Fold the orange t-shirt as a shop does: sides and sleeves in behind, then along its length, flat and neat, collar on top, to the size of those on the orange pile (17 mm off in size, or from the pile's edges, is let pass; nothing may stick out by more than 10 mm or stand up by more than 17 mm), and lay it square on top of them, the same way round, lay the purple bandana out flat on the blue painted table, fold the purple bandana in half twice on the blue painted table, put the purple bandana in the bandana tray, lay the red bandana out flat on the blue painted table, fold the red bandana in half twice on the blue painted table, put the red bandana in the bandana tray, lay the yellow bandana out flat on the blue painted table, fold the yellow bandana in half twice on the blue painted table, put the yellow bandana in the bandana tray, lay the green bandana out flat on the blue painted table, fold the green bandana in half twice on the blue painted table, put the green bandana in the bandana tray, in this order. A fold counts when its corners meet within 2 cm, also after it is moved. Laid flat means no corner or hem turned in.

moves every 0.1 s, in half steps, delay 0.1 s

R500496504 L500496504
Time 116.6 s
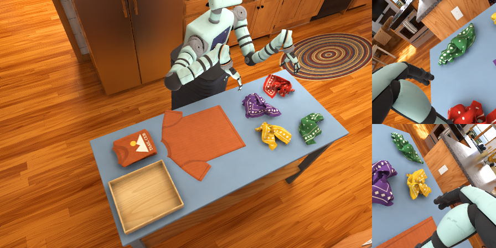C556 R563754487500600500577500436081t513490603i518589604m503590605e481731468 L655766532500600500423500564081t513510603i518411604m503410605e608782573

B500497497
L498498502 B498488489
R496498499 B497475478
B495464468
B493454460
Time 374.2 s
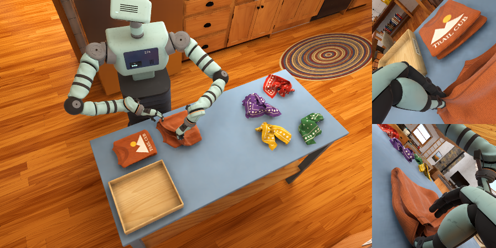C556 R458807462546588490586453480045t513511604i518568605m504568606e360747438 L494796426508600505580491559000t512465605i519458606m504462604e547754499

R477490509498512500500
R483492508500510500500
R487494506500506500500e494500503
R492494503500504500500
hold
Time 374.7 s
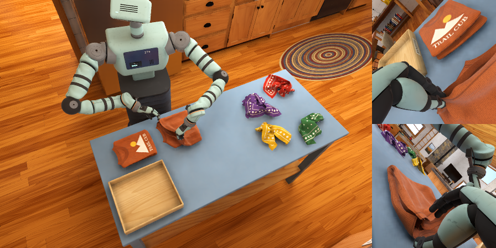C556 R453806464544588485584453472045t513511604i518568605m504568606e356749440 L494796426508600505580491559000t512465605i519458606m504462604e547754498

hold
R500496502t500503500i500497500m500497500
R502494502t500504500i500498500m500498499
R504492501t500510499i500494499m500497499
R504490501t500502500i500499500m500499500
R504488501t500507500i500495500m500497500
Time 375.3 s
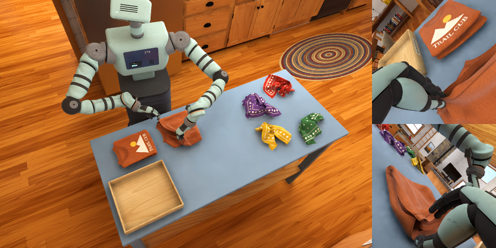C556 R453805463544588485584453472038t513515604i518565605m504566605e356749440 L494796426508600505580491559000t512465605i519458606m504462604e547754498

R506488501t500497501i500501501m500499501
R506488501i500501500
R506488501
R508488501
R510490501
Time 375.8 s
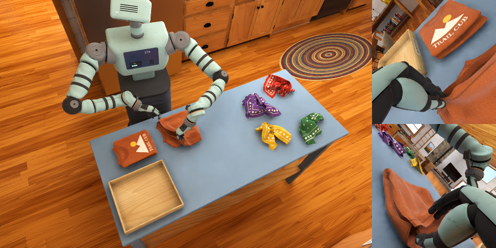C556 R455802463544588485584453472037t513515605i518564605m504565606e358748439 L494796426508600505580491559000t512465605i519458606m504462604e547754498

R510492501
R508494501
R510496501502504504500
R514498500505510507500
R516498500508516513500e541494491
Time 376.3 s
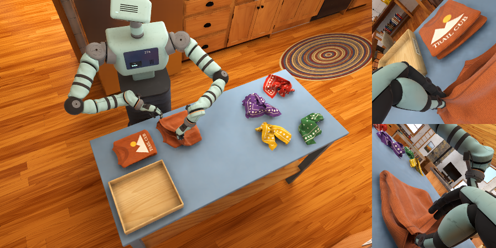C556 R458801463543589485584455470037t513515605i518565605m504565606e361747438 L494796426508600505580491559000t512465605i519458606m504462604e547754498

R518498500510520517500
R520500501511522521500
R522500499511524523500
R520500500513526525500e562492496
R516502502513524523500e558490499
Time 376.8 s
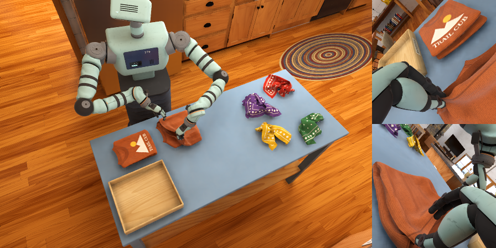C556 R463802462525596488582472451037t513515605i518565605m504565606e375747437 L494796426508600505580491559000t512465605i519458606m504462604e547754499

R514502502510520519500
R512502501510516515500
R506504501507512511500
R502504502503506506500
R500506500500502502500
